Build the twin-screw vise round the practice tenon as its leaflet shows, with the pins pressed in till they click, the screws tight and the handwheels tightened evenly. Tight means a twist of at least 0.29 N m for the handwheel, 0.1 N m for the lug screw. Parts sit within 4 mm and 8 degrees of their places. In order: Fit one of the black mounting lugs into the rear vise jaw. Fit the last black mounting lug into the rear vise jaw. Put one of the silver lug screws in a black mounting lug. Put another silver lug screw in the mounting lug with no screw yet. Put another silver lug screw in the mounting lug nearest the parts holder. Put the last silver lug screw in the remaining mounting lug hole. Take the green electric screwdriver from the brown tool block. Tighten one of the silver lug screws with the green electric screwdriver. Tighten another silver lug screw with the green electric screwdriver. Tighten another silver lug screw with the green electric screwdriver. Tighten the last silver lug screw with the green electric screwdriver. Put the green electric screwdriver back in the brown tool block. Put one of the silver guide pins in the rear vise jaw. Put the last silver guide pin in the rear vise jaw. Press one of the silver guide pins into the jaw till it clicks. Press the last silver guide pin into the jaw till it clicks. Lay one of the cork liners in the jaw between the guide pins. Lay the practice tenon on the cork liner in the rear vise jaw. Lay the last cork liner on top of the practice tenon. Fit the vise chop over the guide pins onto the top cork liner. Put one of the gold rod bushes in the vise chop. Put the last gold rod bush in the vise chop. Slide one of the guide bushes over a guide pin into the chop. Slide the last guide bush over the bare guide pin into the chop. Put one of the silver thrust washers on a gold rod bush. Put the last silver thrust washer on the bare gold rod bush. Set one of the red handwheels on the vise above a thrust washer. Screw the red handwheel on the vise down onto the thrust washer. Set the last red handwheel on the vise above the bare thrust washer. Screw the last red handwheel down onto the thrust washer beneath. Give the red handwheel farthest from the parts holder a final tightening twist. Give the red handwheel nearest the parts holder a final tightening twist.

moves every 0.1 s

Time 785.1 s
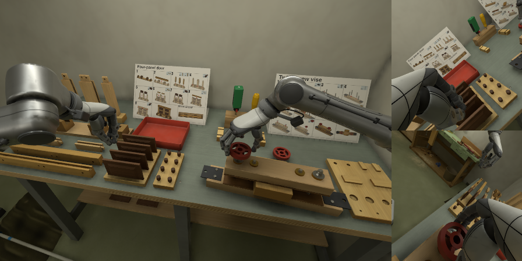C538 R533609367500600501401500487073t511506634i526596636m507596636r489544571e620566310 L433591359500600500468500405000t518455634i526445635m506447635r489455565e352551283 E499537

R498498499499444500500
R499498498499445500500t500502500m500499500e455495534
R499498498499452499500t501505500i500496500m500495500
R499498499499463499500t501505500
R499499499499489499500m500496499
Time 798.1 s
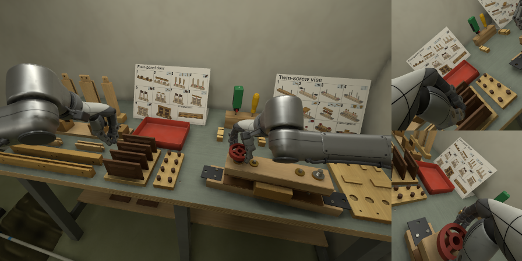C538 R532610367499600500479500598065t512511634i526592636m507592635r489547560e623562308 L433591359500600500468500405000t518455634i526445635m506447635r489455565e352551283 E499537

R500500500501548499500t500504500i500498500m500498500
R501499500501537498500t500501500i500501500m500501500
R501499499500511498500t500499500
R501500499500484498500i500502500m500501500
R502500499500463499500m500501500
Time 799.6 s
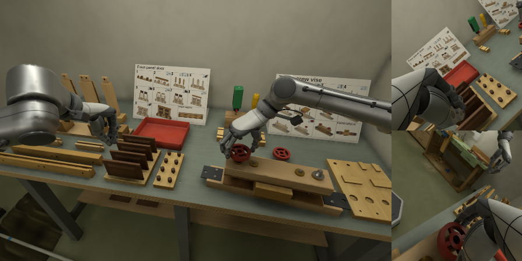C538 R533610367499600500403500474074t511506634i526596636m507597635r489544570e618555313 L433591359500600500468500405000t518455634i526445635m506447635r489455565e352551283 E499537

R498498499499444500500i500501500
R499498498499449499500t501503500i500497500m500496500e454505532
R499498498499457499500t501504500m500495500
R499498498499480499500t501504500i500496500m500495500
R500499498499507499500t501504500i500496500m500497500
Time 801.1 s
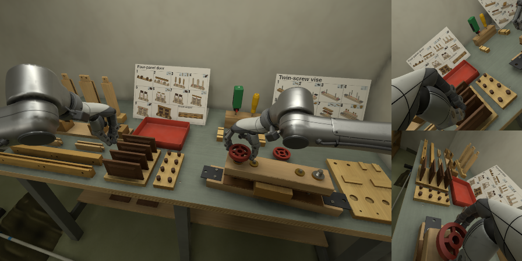C538 R532610367500600499433501574064t512511634i525592635m507591635r489544564e627556304 L433591359500600500468500405000t518455634i526445635m506447635r489455565e352551282 E499537

R499499498501554500500t500510499m500494499r500501497
R499499498501556500500t500509499i500496500m500495499r500501498
R499499499501553499500t500505500i500497500m500496500e467518529
R499499499501545499500t500501500i500499500m500499500r500500501
R499498499501530499500t500499500i499500500m500501500
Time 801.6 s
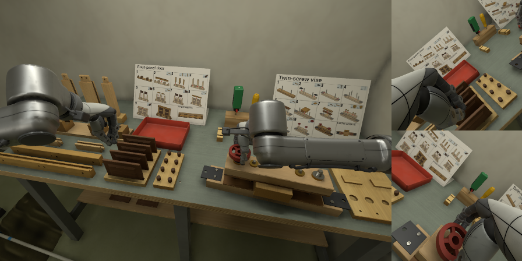C538 R533611367499600500514500599066t512510634i526592635m507592635r489545562e616567313 L433591359500600500468500405000t518455634i526445635m506447635r489455565e352551283 E499537

R499498499501503499500i500501500
R500499499500478498500i500501500m500501500
R502499499500459499500t500499500i500502500m500501500e527487478
R502499499500449500500t499497500i500504500m500504500
R502499499500445500500
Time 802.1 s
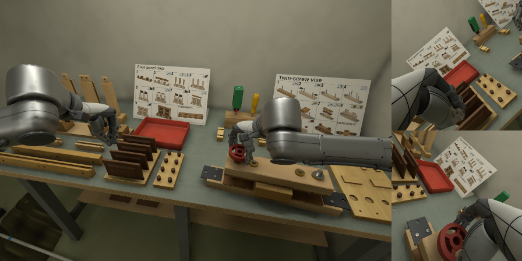C538 R532611367500600500461500592072t511507634i526595635m507595635r489545562e623564308 L433591359500600500468500405000t518455634i526445635m506447635r489455565e352551283 E499537

R501499500500445501500m500502500r500499501
R501498500500447501500r500499504
R501498501500449501500r500499506
R501498501500449501500r500499506
R500498500499448501500r500500505
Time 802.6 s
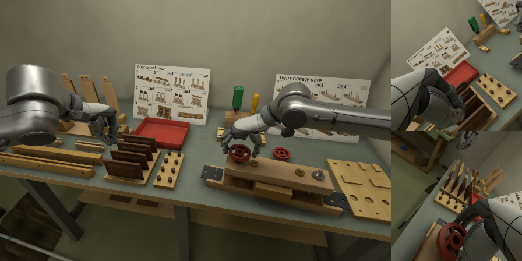C538 R533611367501600500403500525074t511506634i526596635m507596635r489543569e625554306 L433591359500600500468500405000t518455634i526445635m506447635r489455565e352551283 E499537

R500498499499446501500
R499498498499444501500
R498498498499444500500
R498498499499445500500t500503500i500499500m500499500
R499498498499451500500t501506500i500495500m500495500e456502530
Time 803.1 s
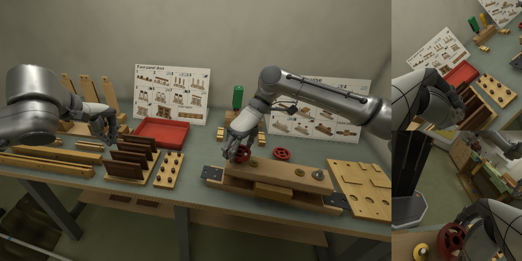C538 R532611367499600500418500443074t511506634i526596635m507596635r489544571e609559320 L433591359500600500468500405000t518455634i526445635m506447635r489455565e352551282 E499537

R499498498499461499500
R500498498499476499500t500501500i500495500m500495500
Rt500504500i499500500m499500500
Rt500509500i500499500m500499499r500500498
Rt501513500i500497500m500497499r500500497
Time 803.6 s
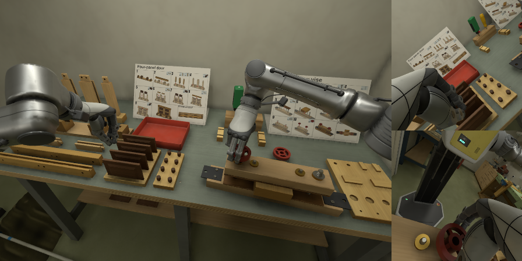C538 R532610367499600499444499417066t512509634i525592635m507592635r489544571e600558325 L433591358500600500468500405000t518455634i526445635m506447635r489455565e352551282 E499537

R500499499500501499500t501512500r500500497
R500499498500511499500t501513500i500494500m500494500r500500497
R500500497500525500500t501513499i499494500r500500497
R501500497500539500500t501513499r500500497
R501500498500549500500t501513499i499496500r500500497e538497474
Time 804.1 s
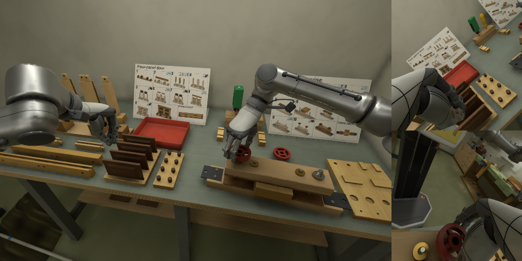C538 R532610367501600499416500445064t512510634i526590636m507590635r489544565e607558321 L433591358500600500468500405000t518455634i526445635m506447635r489455565e352551282 E499537

R501500498501554501500t501513500m500496500r500501497
R501500498501555501500t501512500r500501497
R501500498501554501500t501511500i499497500m500497500e532486471
R501500498501552501500t501512499i499495500m500495499r500501498
R500500498501550501500t501513499
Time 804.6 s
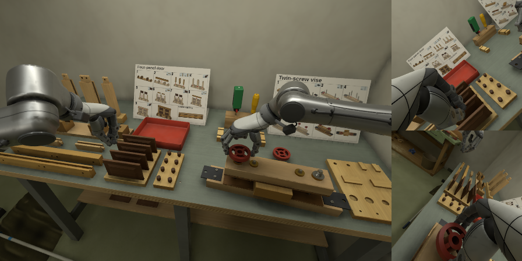C538 R533611367501600499406501535064t512511634i526592636m507591635r489545561e624552308 L433591359500600500468500405000t518455634i526445635m506447635r489455565e352551283 E499537

R499500498501550501500t501512499r499501499e511521488 Le500501502
R499500498502551501500t501512499r499501499
R500500498502554501500t501512499
R499500498501555500500t501512499
R499500499501556500500t500511499
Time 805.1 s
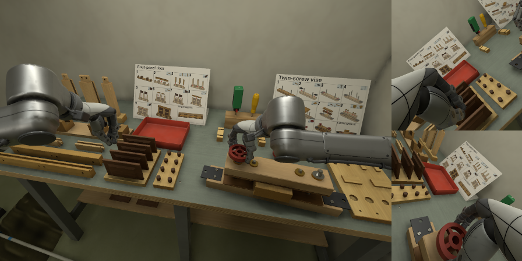C538 R532611367499600499471500596064t512512634i526592636m507592635r488546560e624563307 L433591359500600500468500405000t518455634i526445635m506447635r489455565e352551283 E499537

R499500499501551499500t500505500i500497500m500497500
R499499499501543499500t500501500i501500500m500500501
Rt500499500i500501500m500501500
R500499499501495499500
R501500499500470499500i499501500m500501499
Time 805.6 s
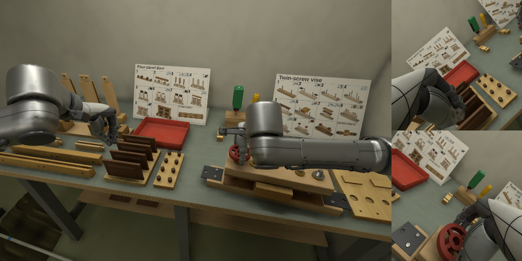C538 R532611367500600501507499600067t512509634i526593636m506593635r488546560e615569314 L433591359500600500468500405000t518455634i526445635m506447635r489455565e352551282 E499537

R502500499500455499500t500499500i500502500m500501500e530484476
R502499499500447500500t500497500i500504500m500504500
R501498499500444501500m500503500
R501498500500446501500t500497500i500501500m500502500r500499503
R501498500500448501500r501498506
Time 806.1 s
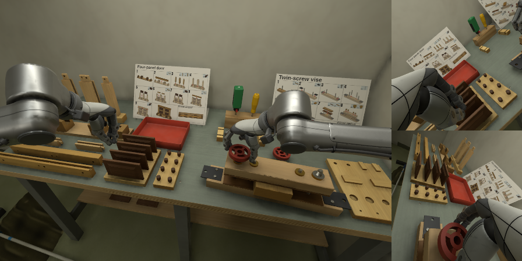C538 R532611367501600500426501567074t511506634i526596636m506597635r489546562e626559305 L433591359500600500468500405000t518455634i526445635m506447635r489455565e352551283 E499537

R501498500499449501500t500499500r501498508
R501498501499449501500r501498507
R500497500499448502500r500499505
R499497499499446502500
R499497498499444501500
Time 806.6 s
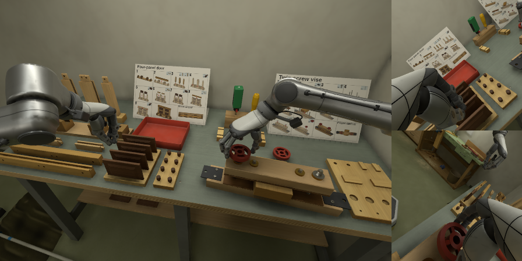C538 R533611367500600500402500482074t511506634i526596636m506597635r489543570e620555312 L433591359500600500468500405000t518455634i526445635m506447635r489455565e352551283 E499537

R499498499499444500500r500500501
R499498499499446500500t500502500i500499500m500498500
R499499498499454499500t501505500i500496500m500495500e456503529
R499498498499470499500
R500498498499497499500t501504500i500496500m500496500
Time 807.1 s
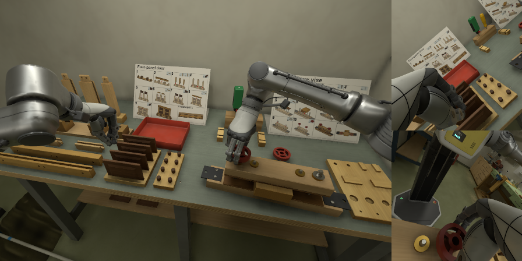C538 R532611367500600499438499422068t512509634i526593636m506593635r489543571e602559324 L433591358500600500468500405000t518455634i526445635m506447635r489455565e352551282 E499537

R501499498500522499500i500501500m500499500
R502499499500541499500t500507500i500499500m500498500r500501498e530497481
R502499498500551500500t500512500i499497500m500496500r500500497
R502499498501555501500t500512500r500500497
R501499498501555501500t501512499i500494500m500494499r500500497e537487469
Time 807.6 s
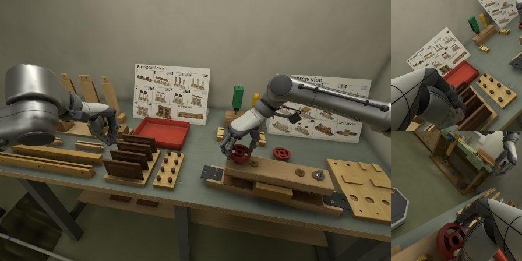C538 R532611367501600499401501486065t512511634i525592636m506591636r489543568e616557314 L433591358500600500468500405000t518455634i526445635m506447635r489455565e352551282 E499537

R501500498501553501500t500512499m500493499r500500497
R500500498501552501500t500511499r500500497
R499499497501550501500t500511499r500500497e516512483 Le500502502
R499499497502550501500t500511499m500494499r500501497
R499499497502552501500t500511499r500501497
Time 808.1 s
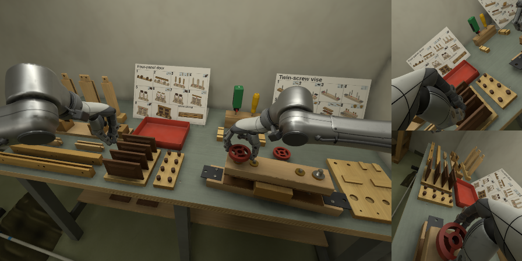C538 R533611367501600499428501569064t512511634i526592636m507591635r489544563e627556304 L433591359500600500468500405000t518455634i526445635m506447635r489455565e352551282 E499537

R499499498502554501500t500510499r500501497
R499499498501555500500t500510500i499495500r500501498
R499499499501555500500t500508500i499496500m500495500
R499499499501549499500t500503500i500498500m500498500
R499498499501539499500t500501500i501500500m500501500r500499501
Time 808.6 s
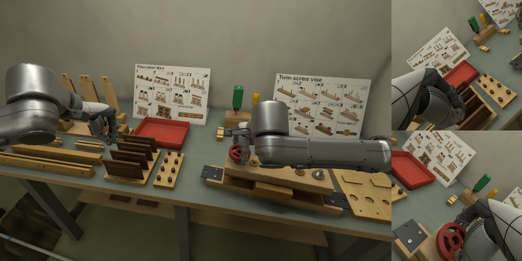C538 R533611367499600500503500600065t512510634i526592636m507591636r489545561e617568313 L433591359500600500468500405000t518455634i526445635m506447635r489455565e352551283 E499537

R499499499501514499500t500500499i500501500
R500499499501487499500t500499500i500501500m500501500
R501499499500465499500i500502500m500501500
R502499498500452500500t500499500i500503500m500503500
R501499499500446500500t500497500i500504500m500504500e529478475
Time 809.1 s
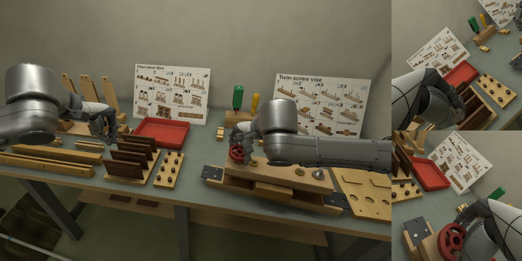C538 R532611367501600500468500595070t512508634i526595636m506594635r489544562e621566309 L433591359500600500468500405000t518455634i526445635m506447635r489455565e352551283 E499537

R502499499500444501500i500502500m500503500
R501498500500445501500m500501500r500500503
R501498501499447502500r500499506
R501498501499448501500i499500500r500499506
R500497500499448501500r500500506
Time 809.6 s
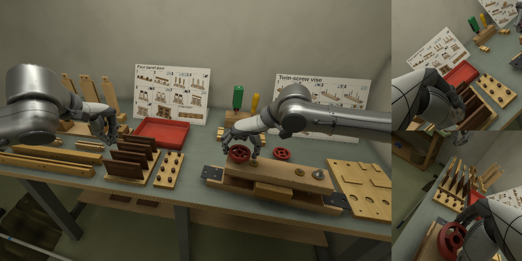C538 R533612367501600500404501530074t511506634i526596636m506596636r489543568e625554306 L433591359500600500468500405000t518455634i526445635m506447635r489455565e352551283 E499537

R499497499499447501500
R499497499499445502500
R499498499499444501500r500500501
R499498498499444500500t500501500i500501500
R498498498499450499500t501505501i500498500m500496500
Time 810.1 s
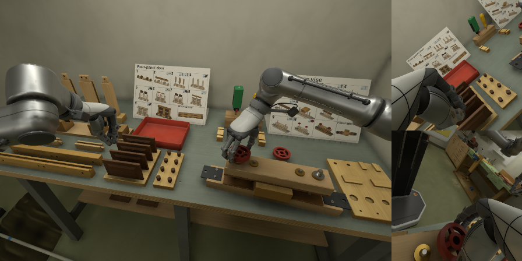C538 R533611367499600500421500439074t511506634i525597636m506596636r489544571e610558319 L433591359500600500468500405000t518455634i526445635m506447635r489455565e352551282 E499537

R499498498498458499500t501506501i500497500m500495500
R500498499499472499500t501505500m500495500
R500499498499487499500t500498500i500496500
Rm500499500
Rt500503500i500500499m500498500
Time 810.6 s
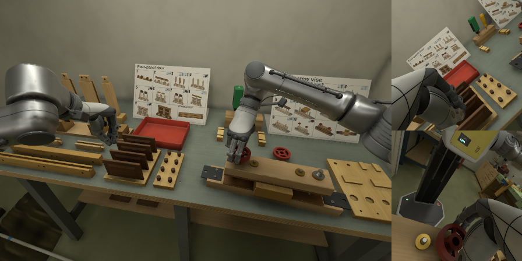C538 R532611367500600499444499417068t511507634i525591636m506591636r489544571e600560326 L433591358500600500468500405000t518455634i526445635m506447635r489455565e352551282 E499537

Rt500509500i500499500m500496499r500500498
R501499499500508500500t501513499i500497500m500494499r500500497e504497498
R501499499500520500500t500512499r500500497
R501499498501535501500t501513499i500496500m500493499r500500497
R501499498501547501500t500512499i500495500r500500497
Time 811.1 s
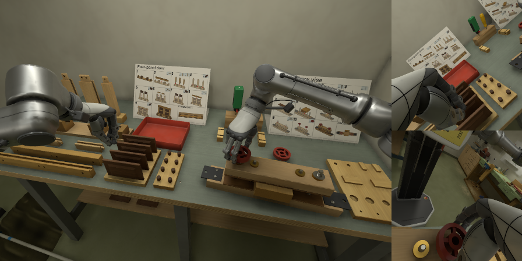C538 R532611367500600499419500441064t512510634i526591636m507590635r489544567e606559322 L433591358500600500468500405000t518455634i526445635m506447635r489455565e352551282 E499537

R502499498501554501500t500512499r500500497e540493471
R502499498501555501500t500511499i499496500r500500497
R502499498501554501500t500510500i499497500m500494500r500501497
R501499498501553501500t500508500i499497500m500495500r500501497
R501499498501551501500t500507500i500498500
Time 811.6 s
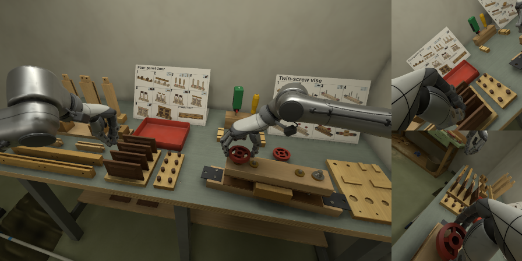C538 R533612367501600499402501522064t512511634i525591636m506591636r489545563e624555308 L433592359500600500468500405000t518455634i526445635m506447635r489455565e352551282 E499537

R500499498501550501500t500506500r500501499e513516486 Le501501503
R500500498501551501500t500510500i500496500m500493499
R500500498501553501500t500511500i499495500m500492499r500501499
R500499498501555500500t500511499
R499500498501556500500t500511499i499494500r500501499
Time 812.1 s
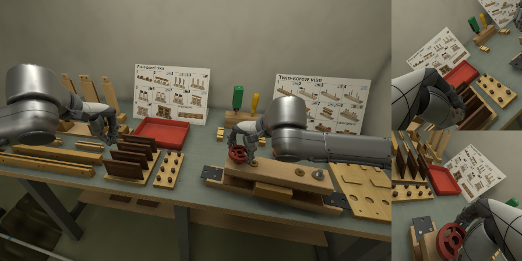C538 R532611367499600499466500594064t512511634i526592636m507591636r489546561e625564306 L433591359500600500468500405000t518455634i526445635m506447635r489455565e352551283 E499537

R499500499501553500500t500507499i500496500m500494499
R499499499501545499500t500502500i500499500m500499500
R499499499501530499500t500500501i500501500m500501500r500499501
R500499498501503499500i500502500
R501499498500476499500t500500501i500502500m500501500
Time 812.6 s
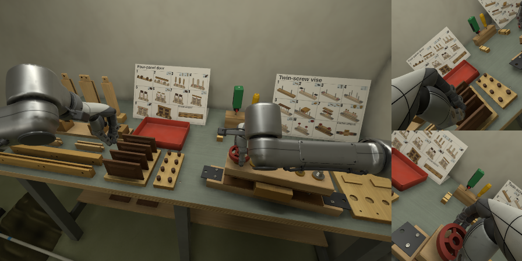C538 R533612367500600501510499599067t512509635i526593636m506592636r489546561e615571314 L433591359500600500468500405000t518455634i526445635m506447635r489455565e352551282 E499537

R502499499500456499500t500500499i500502500m500501500e529484477
R501499499500446500500t500497499i500503500m500503500
R501499499500443501500m500503500
R501499499500443501500m500503500r500500501
R501498500500445501500r500499504e506464497
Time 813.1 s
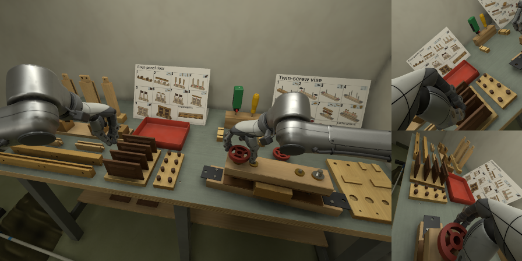C538 R532612367501600500433501574073t511506634i526596636m506596636r489545562e626561305 L433591359500600500468500405000t518455634i526445635m506447635r489455565e352551283 E499537

R501498501500448502500r500499506
R502497501500449502500r500499506
R500497499499448501500r500499505
R499497499499446501500r500499504
R498498499499444501500t500501500m500499500
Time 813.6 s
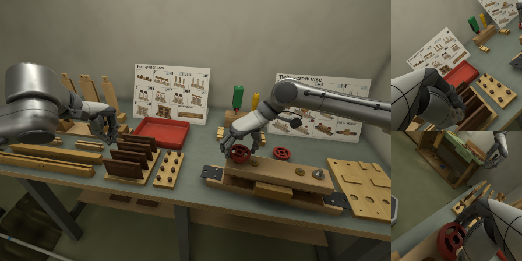C538 R533611367500600501402500481073t511506634i526596636m506596636r489543571e620554312 L433590359500600500468500405000t518455634i526445635m506447635r489455565e352550283 E499537

R498499498499448501500t501504500i500497500m500496500
R499498498499457500500t501505500i500496500m500495500
R500498498499482499500i500496500m500495500e482501513
R500499498499511499500t500501500i500501500m500499499
R501499498499535499500t500506500i499499500m500498499r500500499
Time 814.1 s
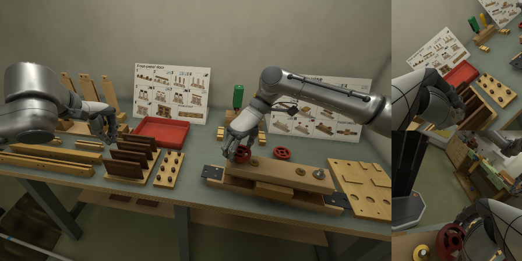C538 R532611367500600499412499452068t512508634i526593636m506592635r489543571e610557319 L433590358500600500468500405000t518455634i526445635m506447635r489455565e352550282 E499537

R502499498500550500500t501511500i499497500m500496499r500500497e534489473
R502500499501555500500t501512500i499495500
R501500498501553501500t500512500i500494500m500494500r500500497
R500500498501551501500t500511499m500493499r500500497
R499500498501549501500t500511499r500500497e515507484 Le501502503
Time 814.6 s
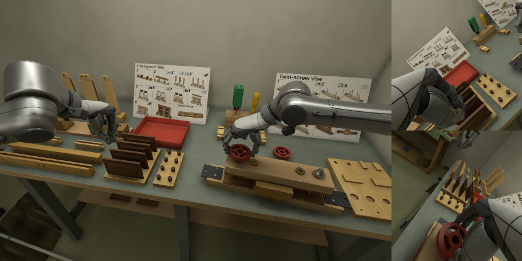C538 R533610367501600499408501540064t512512634i526592636m507591635r489543567e625550307 L433589359500600500468500405000t518455634i526445635m506447635r489455565e352550283 E499537

R499500497501549501500t500511499m500493499r500500497
R499500498501552501500t500511499r500501497
R499500498502556501500t500511499r500501497
R499500498502558501500t500511499r500501497
R499499499501557500500t500511500
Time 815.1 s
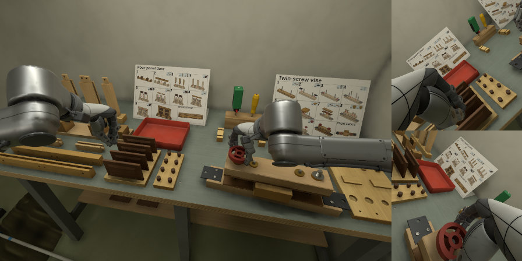C538 R533613367499600500479500598064t512511634i526592636m507591635r489544562e623563307 L433591359500600500468500405000t518455634i526445635m506447635r489455565e352552283 E499537

R499499499501549500500t500510500r500501498
R499499499501539499500t500510500i499495500m500494500e468511526
R499499499501523499500t500512499r500502499
Rt500512499
Rt500512499m500494499
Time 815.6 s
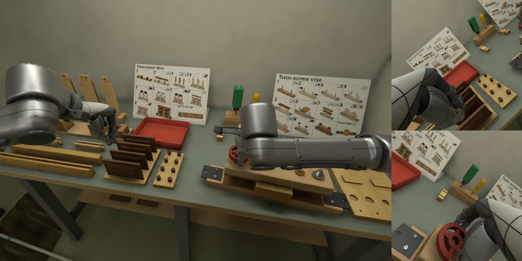C538 R532612367499600501524499597064t512511634i525592636m506591636r489546560e613568316 L433591359500600500468500405000t518455634i526445635m506447635r489455565e352552283 E499537

Rt500512499
Rt500512499
R500499500500501499500t500512499
R499500501t500511499m500495499
Rt500511499
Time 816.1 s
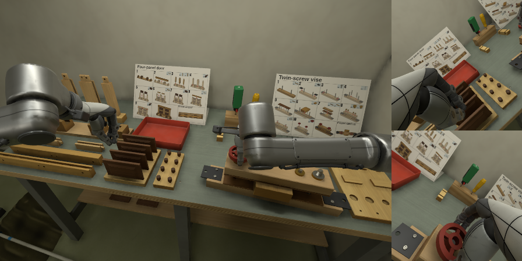C538 R532612367501600501525499597064t512510634i525591636m506590635r489547560e612568317 L433591359500600500468500405000t518455634i526445635m506447635r489455565e352552283 E499537

Rt500509500i500497500m500497500
Rt500503500i500499500m500499500
Rt500501500i500501500m500501500
Rt500501500
Rt500501500i500502500m500502500
R500499499t500500501i500502500
Rt500498500i500504500m500503500
Rt500497500m500504500
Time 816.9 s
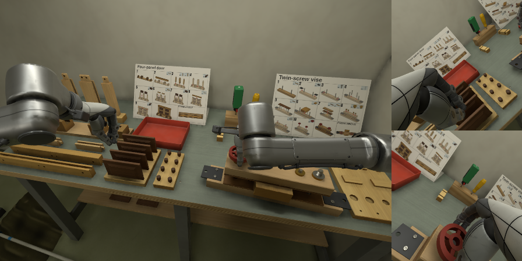C538 R532612367501600501525499597070t511507634i525594636m506593635r489547560e612568317 L433591359500600500468500405000t518455634i526445635m506447635r489455565e352552283 E499537

R501499499500499500500i500502500m500503500
R501499499500493500500m500502500r500499502
R501499499500485500500t500500499r500499505
R501499499500476500500t500501500m501501500r500499506
R501499499500471500500t500502500m501498500r500498509
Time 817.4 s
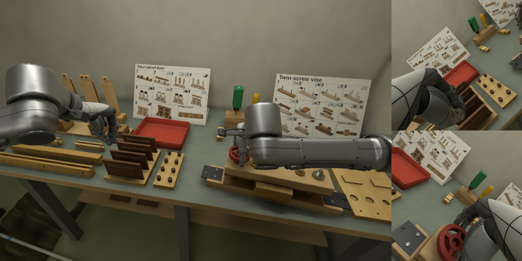C538 R532612367501600501506499600074t511505633i525596636m506596635r489546565e616566314 L433591359500600500468500405000t518455634i526445635m506447635r489455565e352552283 E499537

R501499499500473500500t501505501i500497500m501495500
R501499499500480501500t501505500m500495500
R501499499500494501500t500501500i500497500m500496500e505495496
R501500499500507501500i500501500m499500500
R500499499501517501500t500504500i500499500m500498500
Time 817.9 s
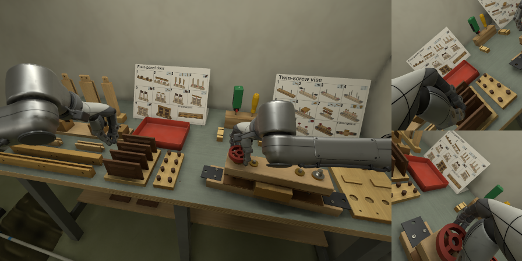C538 R532612367501600501481500598068t511507634i525593636m507591635r489544571e620564310 L433591359500600500468500405000t518455634i526445635m506447635r489455565e352552283 E499537

R499500499501521501500t500510500i500498500m500496499r500500497
R499499499500520500500t501513500i500495500m500495499
R500499499500516499500t500512500m500495499r500500497
R500499499500509499500t501513499i500495499m500493499r500500497
Rt500512499r500500497
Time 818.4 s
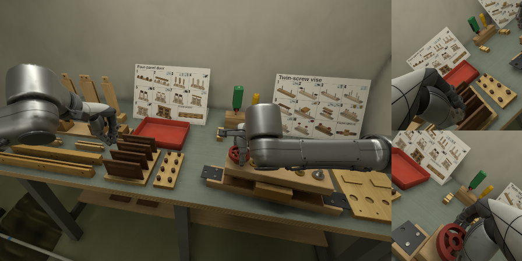C538 R532612367501600501512499599065t512509634i526591636m507591635r489544568e615567315 L433591359500600500468500405000t518455634i526445635m506447635r489455565e352552283 E499537

R500499499500501500500t500512499r500500497
Rt500512499r500500497
Rt500512499r500501497
Rt500509500i500497500m500495499r500500498
Rt500503500i500499500m500498500r500500501
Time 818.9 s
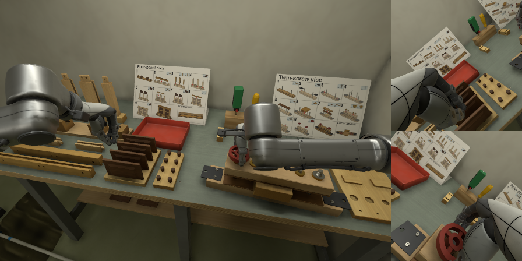C538 R532612367501600501513499599065t512509634i526591635m507590635r489544563e614567315 L433591359500600500468500405000t518455634i526445635m506447635r489455565e352552283 E499537

Rt500499500i500501500m500501500
Rr500500502
Rt500499500i500501500m500501500
Ri500501500m500501500
Rt500497500i500503500m500503500
Rt499495500i500506500m500506500r500499502
Rt499497500r500499504
Rr500500505
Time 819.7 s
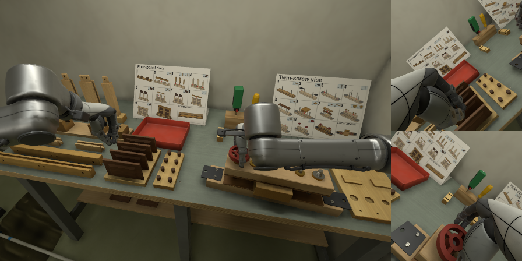C538 R532612367501600501513499599078t511503634i526598635m507598635r490543568e614567315 L433591359500600500468500405000t518455634i526445635m506447635r489455565e352552283 E499537

Rr500500504
hold
hold
R501491499r500500501
R501483499
R500476499
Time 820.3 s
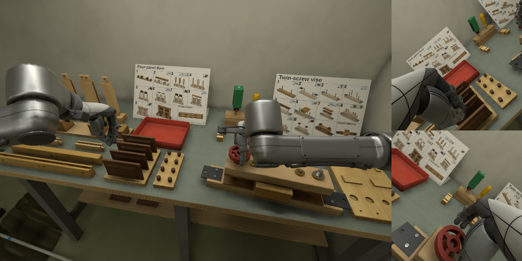C538 R532609367501600501513499599078t511504634i526598635m507598635r490543571e615565315 L433591359500600500468500405000t518455634i526445635m506447635r489455565e352552283 E499537

R500473499t500499500i500501500m500501500
R503471503t499497500i500503500m500504500e502480501
R509473510500499500500
R519482524500497500500
R528493536500495500500
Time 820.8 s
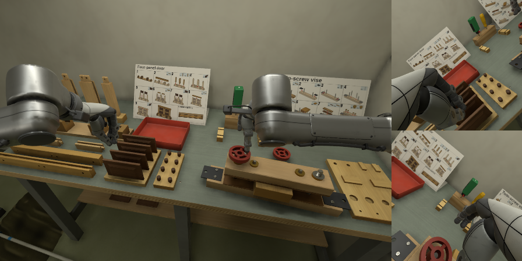C538 R536597372501600501511499599084t510501634i526601635m507602635r490543571e617557315 L433591359500600500468500405000t518455634i526445635m506447635r489455565e352552283 E499537

R533499542500495500500
R535500543500495500500
R534501543501495500500
R534504543501495501500
R534508543501495501500e500502500
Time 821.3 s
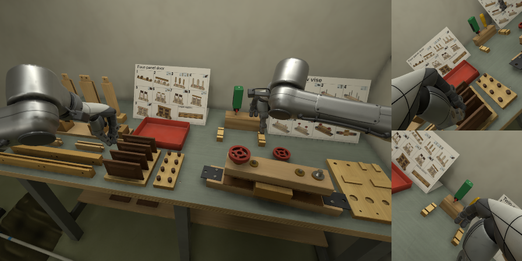C538 R552598394501600500502500600085t510500634i526601635m507602635r490543571e620557311 L433591359500600500468500405000t518455634i526445635m506447635r489455565e352552283 E499537

R534511543501495500500
R533513542501495500500
R532515541501495500500
R532516541501495500500
R531517539501496500500
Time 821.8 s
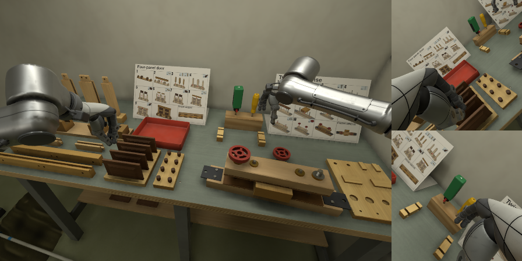C538 R568604416500600499492501600085t510500634i526601635m507602635r490543571e616558314 L433591359500600500468500405000t518455634i526445635m506447635r489455565e352552282 E499537

R527518534501496500500
R522520528502496500500
R515523519
R510524511
R505522504501500499500
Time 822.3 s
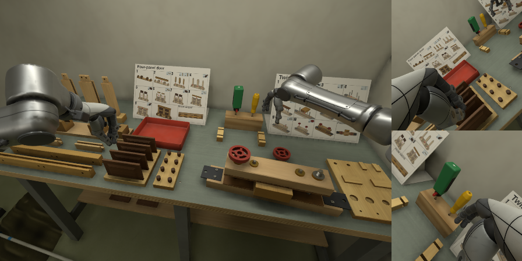C538 R578615429499600499487501599085t510500634i526601635m507602635r490543571e609564319 L433591358500600500468500405000t518455634i526445635m506447635r489455565e352552282 E499537

R501517500
R500509499
Re496499504
hold
hold
